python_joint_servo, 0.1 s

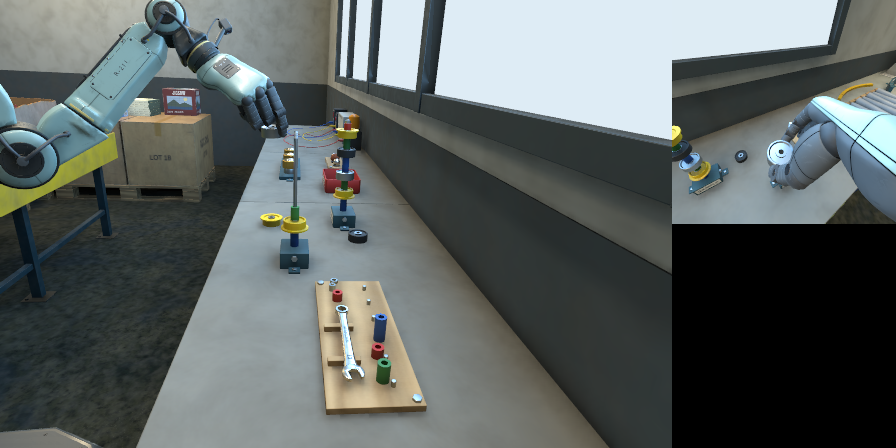R joints -27 17 120 -32 -98 76, 634 177 277, 43 33 -84, 60 -80 0, 26, tips 19 24 149, 20 84 150, 8 54 76, -13 52 68. Torso joints 678. Camera 621 -691 394, 16 92 -35, 99 -16 5
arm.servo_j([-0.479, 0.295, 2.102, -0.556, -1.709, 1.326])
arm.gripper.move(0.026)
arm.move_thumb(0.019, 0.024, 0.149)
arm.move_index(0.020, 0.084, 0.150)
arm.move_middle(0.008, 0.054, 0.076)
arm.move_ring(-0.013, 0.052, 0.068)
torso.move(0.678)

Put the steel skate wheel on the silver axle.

arm.servo_j([-0.394, 0.378, 2.097, -0.499, -1.770, 1.198])
arm.gripper.move(0.010)
arm.move_thumb(0.020, 0.042, 0.145)
arm.move_index(0.022, 0.067, 0.146)
arm.move_middle(0.008, 0.053, 0.076)
